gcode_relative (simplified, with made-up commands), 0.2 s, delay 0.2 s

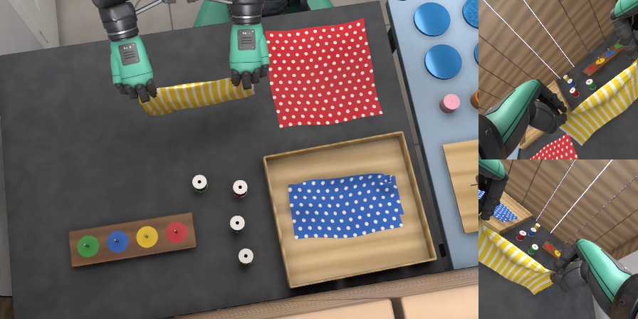R 495 -367 188, 27 3 -96, 96 8 27, 0, tips 15 30 123, 22 45 124, 5 43 124, -10 43 56, -22 42 51. L 502 -178 189, 27 -3 -96, -95 13 -27, 0, tips 16 -29 123, 23 -43 123, 5 -41 122, -10 -43 56, -22 -42 51. Base. Camera 937 -260 1327, -24 5 -97, 17 99 1

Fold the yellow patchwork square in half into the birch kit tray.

T1 G91 G1 X0.8 Y-0.3 Z12.4
T2 G91 G1 X-0.3 Y-0.5 Z11.6 A0.0 B0.0 C0.0 S0.6
